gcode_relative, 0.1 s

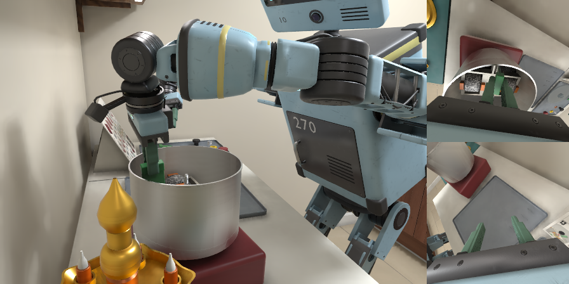R 447 -398 1004, 28 60 -75, 75 -62 -22, 58. L 630 92 1050, -11 -19 -98, -1 -98 19, 15. Base. Camera 770 636 1261, -43 -86 -28, -90 44 2

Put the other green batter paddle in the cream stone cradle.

T1 G91 G1 X-8.5 Y-25.1 Z-9.3 A-1.5 B1.7 C-3.5 S57.7
T2 G91 G1 X1.0 Y0.1 Z-0.5 A0.0 B0.0 C0.0 S0.4
